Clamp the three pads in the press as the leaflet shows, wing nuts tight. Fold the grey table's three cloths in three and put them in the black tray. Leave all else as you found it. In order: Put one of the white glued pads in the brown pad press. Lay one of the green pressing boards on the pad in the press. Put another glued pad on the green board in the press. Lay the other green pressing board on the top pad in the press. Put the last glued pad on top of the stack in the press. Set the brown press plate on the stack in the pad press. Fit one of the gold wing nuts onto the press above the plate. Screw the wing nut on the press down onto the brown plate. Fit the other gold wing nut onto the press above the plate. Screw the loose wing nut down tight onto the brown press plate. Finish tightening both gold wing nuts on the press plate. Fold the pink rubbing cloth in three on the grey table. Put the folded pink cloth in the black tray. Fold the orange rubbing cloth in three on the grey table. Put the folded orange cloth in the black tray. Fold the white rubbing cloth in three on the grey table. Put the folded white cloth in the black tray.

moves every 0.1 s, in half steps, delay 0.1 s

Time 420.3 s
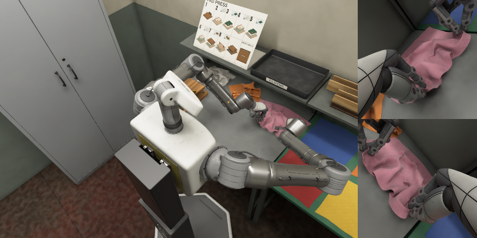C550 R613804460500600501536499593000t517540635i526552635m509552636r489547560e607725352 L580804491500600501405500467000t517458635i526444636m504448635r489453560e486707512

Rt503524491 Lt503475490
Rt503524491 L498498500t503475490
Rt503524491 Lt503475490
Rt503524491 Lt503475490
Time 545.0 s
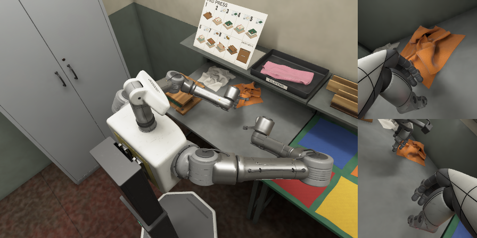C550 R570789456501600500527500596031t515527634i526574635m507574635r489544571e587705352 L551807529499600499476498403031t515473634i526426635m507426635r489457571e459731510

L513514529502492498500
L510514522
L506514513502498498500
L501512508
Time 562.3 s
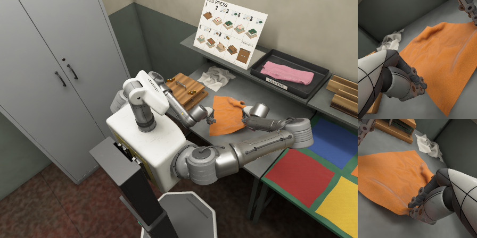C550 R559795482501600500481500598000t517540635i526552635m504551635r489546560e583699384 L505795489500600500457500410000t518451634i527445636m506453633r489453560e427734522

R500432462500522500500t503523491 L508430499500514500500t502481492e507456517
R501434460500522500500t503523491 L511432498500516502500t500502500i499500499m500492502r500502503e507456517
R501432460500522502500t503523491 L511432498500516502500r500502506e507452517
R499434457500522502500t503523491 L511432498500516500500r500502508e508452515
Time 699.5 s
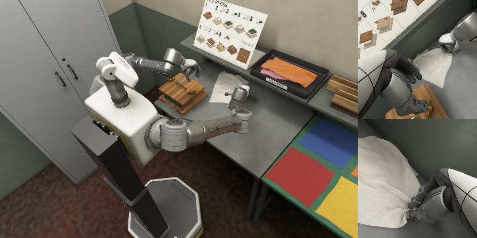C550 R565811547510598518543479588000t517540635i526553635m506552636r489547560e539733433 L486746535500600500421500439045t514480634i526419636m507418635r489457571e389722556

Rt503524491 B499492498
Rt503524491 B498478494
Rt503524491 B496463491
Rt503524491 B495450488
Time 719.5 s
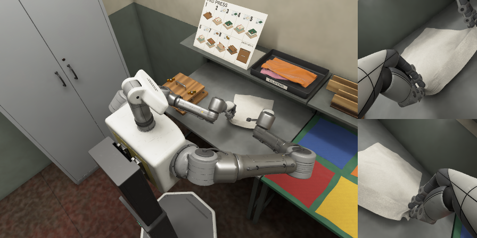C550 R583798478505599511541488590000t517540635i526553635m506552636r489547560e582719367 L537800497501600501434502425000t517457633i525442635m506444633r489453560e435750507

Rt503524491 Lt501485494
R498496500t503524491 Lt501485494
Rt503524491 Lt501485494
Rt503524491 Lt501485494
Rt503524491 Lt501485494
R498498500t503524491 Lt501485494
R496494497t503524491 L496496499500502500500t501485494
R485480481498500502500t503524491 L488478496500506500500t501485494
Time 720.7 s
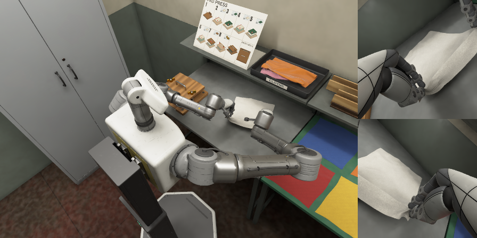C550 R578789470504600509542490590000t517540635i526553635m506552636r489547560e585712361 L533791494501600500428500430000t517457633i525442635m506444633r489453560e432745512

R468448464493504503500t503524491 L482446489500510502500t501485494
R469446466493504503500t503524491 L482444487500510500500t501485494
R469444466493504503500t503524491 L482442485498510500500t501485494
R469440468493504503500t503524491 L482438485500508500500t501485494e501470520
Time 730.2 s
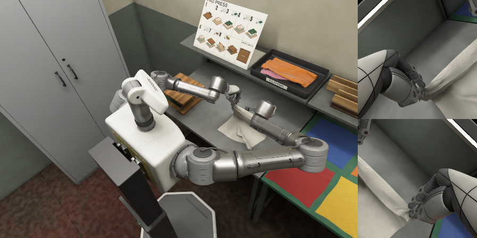C550 R579776468500600500554499584000t517540635i526553635m506552636r489547560e587700362 L542776505501600500416501446000t517457633i525442635m506444633r489453560e435732520

R468448470t503524491e505462483 L468450470t501485494e494476513
R468450470t503524491 L468450470t501485494
R468450472t503524491 L468450472t501485494
R468450470t503524491 L468450472t501485494
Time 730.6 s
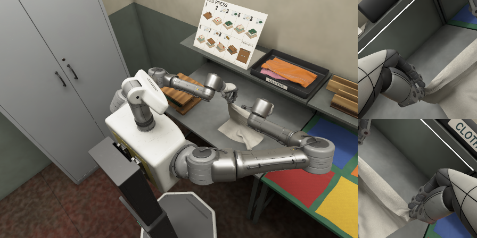C550 R573765462500600500554499584000t517540635i526553635m506552636r489547560e587693358 L536765499501600500416501446000t517457633i525442635m506444633r489453560e433728522

R470448471t503524491 L470448473t501485494
R470448471t503524491 L470448473t501485494
R470450473t503524491 L470448471t501485494
R470450475t503524491e500460488 L470448473t501485494
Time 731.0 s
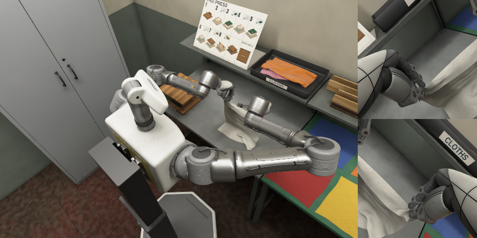C550 R567755456500600500554499584000t517540635i526553635m506552636r489547560e588686353 L530755493501600500416501446000t517457633i525442635m506444633r489453560e432724524

R474450475t503524491 L474450475t501485494
R475452478t503524491 L475452480t501485494
R477456480t503524491 L477456480t501485494e507472509
R479458482t503524491 L481458483t501485494
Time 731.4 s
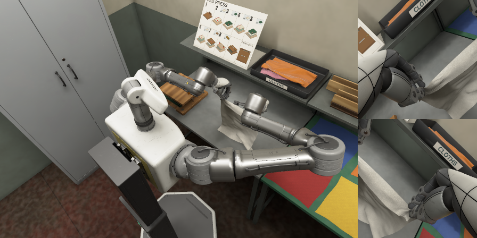C550 R562745451500600500554500584000t517540635i526553635m506552636r489547560e587679350 L525745489501600500416501446000t517457633i525442635m506444633r489453560e433719525

R482464485t503524491 L484464485500502502500t501485494
R486466486t503524491 L486468487t501485494
R488472488t503524491 L488472488t501485494
R489476490t503524491 L488476490t501485494
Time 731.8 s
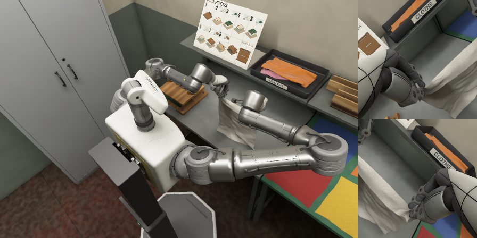C550 R559739448500600500554500584000t517540635i526553635m506552636r489547560e587675348 L523739486500600500415500447000t517457633i525442635m506444633r489453560e434715526

R491484494t503524491 L491484494t501485494
Rt503524491 Lt501485494
Rt503524491 Lt501485494
Rt503524491 Lt501485494
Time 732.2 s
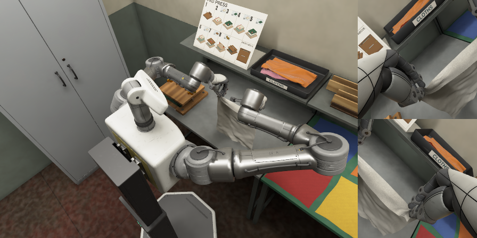C550 R558737448500600500554500584000t517540635i526553635m506552636r489547560e586673348 L522737485500600500415500447000t517457633i525442635m506444633r489453560e435714527

Rt503524491 Lt501485494
R498498498t503524491 L496498497t501485494
Rt503524491 Lt501485494
Rt503524491 Lt501485494
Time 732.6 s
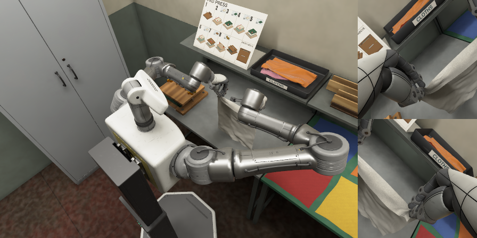C550 R558737448500600500554500584000t517540635i526553635m506552636r489547560e586673347 L522737485500600500415500447000t517457633i525442635m506444633r489453560e435714527

Rt503524491 Lt501485494
Rt503524491 Lt501485494
Rt503524491 Lt501485494
Rt503524491 Lt501485494
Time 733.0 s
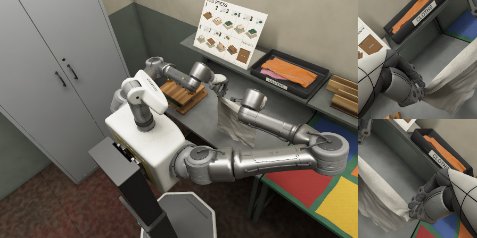C550 R558737448500600500554500584000t517540635i526553635m506552636r489547560e586673347 L522737485500600500415500447000t517457633i525442635m506444633r489453560e435714527

Rt503524491 Lt501485494
Rt503524491 Lt501485494
Rt503524491 Lt501485494
Rt503524491 Lt501485494
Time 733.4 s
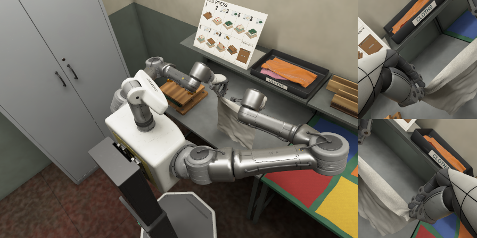C550 R558737448500600500554500584000t517540635i526553635m506552636r489547560e586673347 L522737485500600500415500447000t517457633i525442635m506444633r489453560e435714527

Rt503524491 Lt501485494
Rt503524491 Lt501485494
Rt503524491 Lt501485494
Rt503524491 Lt501485494
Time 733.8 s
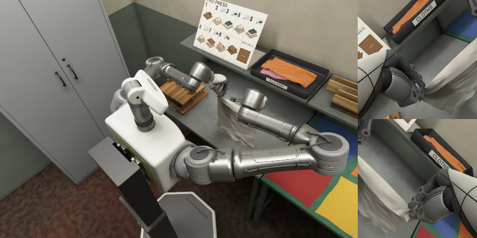C550 R558737448500600500554500584000t517540635i526553635m506552636r489547560e586673347 L522737485500600500415500447000t517457633i525442635m506444633r489453560e435714527

Rt503524491 Lt501485494
Rt503524491 Lt501485494
Rt503524491 Lt501485494
Rt503524491 Lt501485494
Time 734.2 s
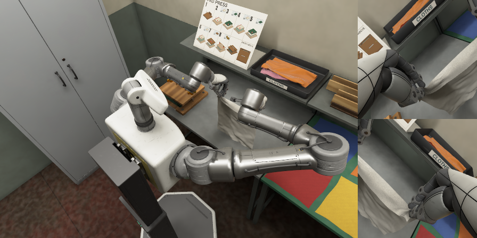C550 R558737448500600500554500584000t517540635i526553635m506552636r489547560e586673347 L522737485500600500415500447000t517457633i525442635m506444633r489453560e435714527

Rt503524491 Lt501485494
Rt503524491 Lt501485494
Rt503524491 Lt501485494
Rt503524491 Lt501485494
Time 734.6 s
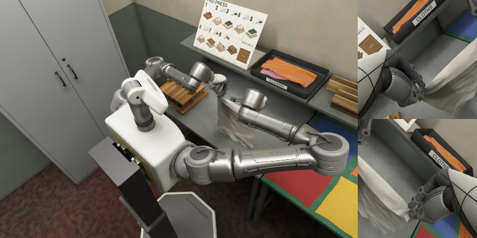C550 R558737448500600500554500584000t517540635i526553635m506552636r489547560e586673347 L522737485500600500415500447000t517457633i525442635m506444633r489453560e435714527

Rt503524491 Lt501485494
Rt503524491 Lt501485494
Rt503524491 L498498500t501485494
R505502507t503524491 L505502507t501485494
R515506517t503524491 L515506517t501485494
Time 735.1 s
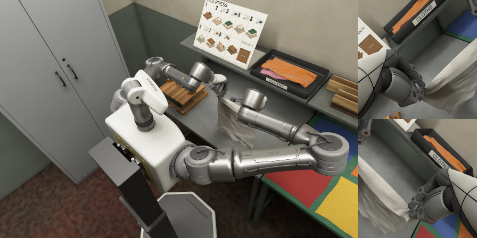C550 R558737448500600500554500584000t517540635i526553635m506552636r489547560e586674348 L522737485500600500415500447000t517457633i525442635m506444633r489453560e435714527

R524512524t503524491 L524512524t501485494
R530516527t503524491 L528516529t501485494
R530524529t503524491e502516523 L530524529t501485494
R528532529t503524491e502518525 L528532529t501485494
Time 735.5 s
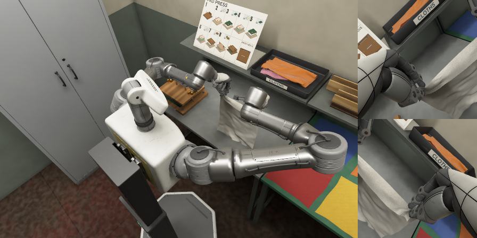C550 R563739452500600499554501584000t517540635i526553635m506552636r489547560e587675350 L527739490500600500415499447000t517457633i525442635m506444633r489453560e435715526

R526540527t503524491 L526542527t501485494
R524546524t503524491 L524550524t501485494
R525550522t503524491 L523552522t501485494
R523552522t503524491 L521552522t501485494
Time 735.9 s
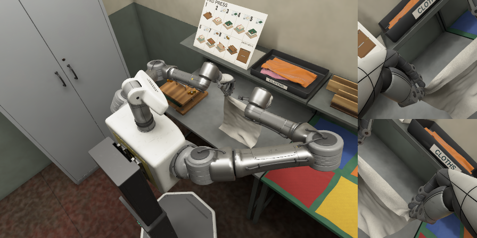C550 R570749459500600499554501584000t517540635i526553635m506552636r489547560e587682355 L534749496499600499415499447000t517457633i525442635m506444633r489453560e435720525

R521552520t503524491 L521552522t501485494e499520492
R519552521t503524491 L521552522t501485494
R521552520t503524491 L519554519t501485494
R521554520t503524491 L517554519t501485494
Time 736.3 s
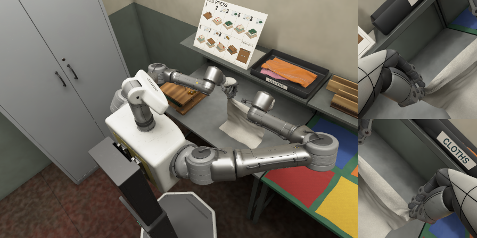C550 R574759463500600499554501584000t517540635i526553635m506552636r489547560e587688358 L538759501499600500415499447000t517457633i525442635m506444633r489453560e436723523

R521552520t503524491e497538520 L519554519t501485494
R519552519t503524491e496536526 L521552520t501485494
R521550522t503524491e495532528 L521552522t501485494
R523552522t503524491 L520552524t501485494
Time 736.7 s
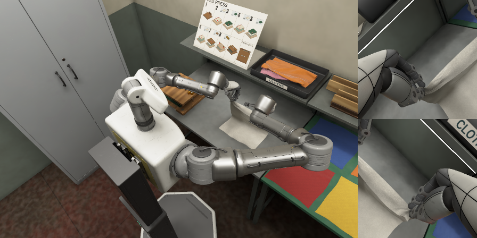C550 R579771468500600499554501584000t517540635i526553635m506552636r489547560e587697364 L543771506499600499415499447000t517457633i525442635m506444633r489453560e437729520

R524546524t503524491 L523548522t501485494
R523546520t503524491 L521544522t501485494
R519540519t503524491 L519542519t501485494
R519536517t503524491 L517538517t501485494e516510487
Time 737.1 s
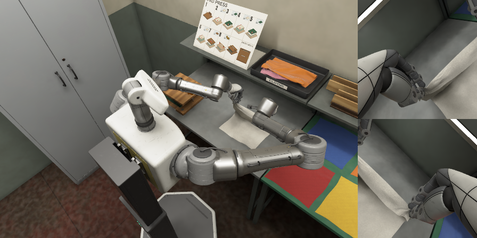C550 R585781473500600499554501584000t517540635i526553635m506552636r489547560e585703368 L548781511499600499415499447000t517457633i525442635m506444633r489453560e439733518

R517532517t503524491 L515532517t501485494
R516528515t503524491 L516528515t501485494
R512524512t503524491 L512526512t501485494
R511518510t503524491 L509518510t501485494
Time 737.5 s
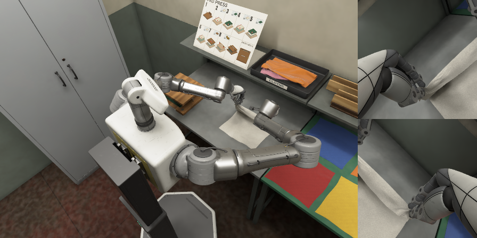C550 R588788477500600499554501584000t517540635i526553635m506552636r489547560e584707372 L552788514500600499415499447000t517457633i525442635m506444633r489453560e442735515

R505510505t503524491 L505510507t501485494
R500502500t503524491 Lt501485494
Rt503524491 Lt501485494
Rt503524491 Lt501485494
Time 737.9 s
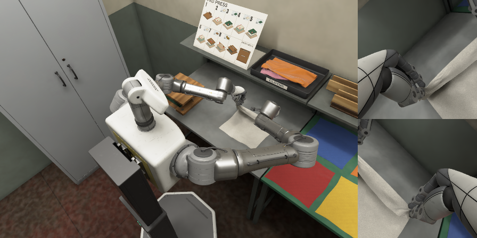C550 R589790478500600500554500584000t517540635i526553635m506552636r489547560e583709372 L553791515500600500415500447000t517457633i525442635m506444633r489453560e443735515

Rt503524491 Lt501485494
Rt503524491 Lt501485494
Rt503524491 Lt501485494
Rt503524491 Lt501485494
Rt503524491 Lt501485494
R498504498t503524491 L496504497t501485494
R496512497t503524491 L495512495t501485494
R495520495t503524491 L493520495t501485494
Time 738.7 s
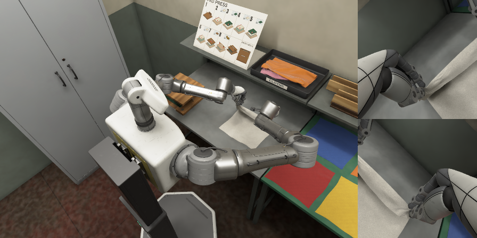C550 R589791478500600500554500584000t517540635i526553635m506552636r489547560e583710372 L553791515500600500415500447000t517457633i525442635m506444633r489453560e442736514

R493524495t503524491 L493524495t501485494
R491526492t503524491e495516505 L493526495t501485494
R489526492t503524491 L491526492t501485494
R489526490t503524491 L489526492t501485494
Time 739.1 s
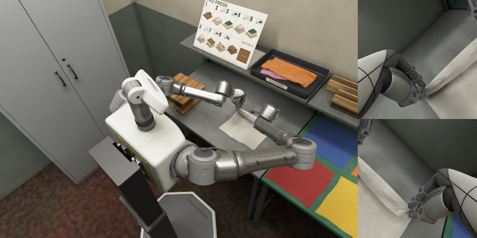C550 R588796477500600500554500584000t517540635i526553635m506552636r489547560e582713372 L552797514500600500415500447000t517457633i525442635m506444633r489453560e441739513

R489526490t503524491 L488526490t501485494
R489526490t503524491 L488526490t501485494
R488524488t503524491 L486526487t501485494
R488524488t503524491 L488524490t501485494e497510493
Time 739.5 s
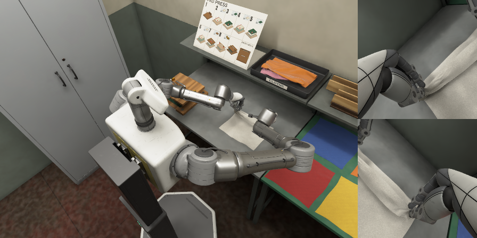C550 R586802475500600500554500584000t517540635i526553635m506552636r489547560e581718371 L550802512500600500415500447000t517457633i525442635m506444633r489453560e440743511

R489522490t503524491 L489522490t501485494e499508494
R493522495t503524491 L493522495t501485494e503508492
R498520500t503524491 L498520498t501485494
R502516502t503524491 L501516504t501485494
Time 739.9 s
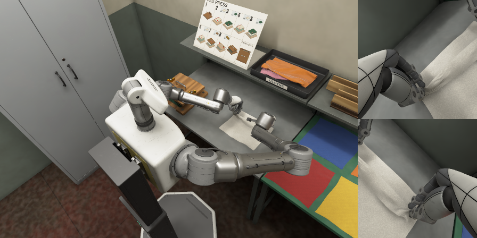C550 R585807474500600500554500584000t517540635i526553635m506552636r489547560e580721371 L548808511500600500415500447000t517457633i525442635m506444633r489453560e439745510

R505514505t503524491 L503514507t501485494
R505514505t503524491 L505514507t501485494
R505510505t503524491 L505510507t501485494
R504506503t503524491 L504504503t501485494
